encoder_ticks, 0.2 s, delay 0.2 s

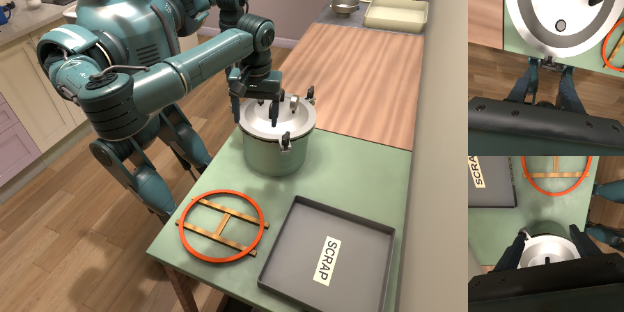R joints 104 30 -92 100 -77 93 -32, 438 -88 1028, 0 0 -100, -98 -22 0, 79. L joints 107 34 -88 128 109 -90 -85, 300 84 1031, -1 0 -100, 1 -100 0, 50. Torso joints 376. Base. Camera 671 -633 1486, -34 63 -70, 90 44 -5
3228,2385,1005,3190,1167,3104,1688,79,3266,2430,1047,3504,3284,1021,1083,50,376,0,0,2048

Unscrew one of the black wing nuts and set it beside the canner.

3250,2331,960,3111,1185,3074,2194,65,3222,2414,1008,3517,3215,1055,1104,50,376,0,0,2048
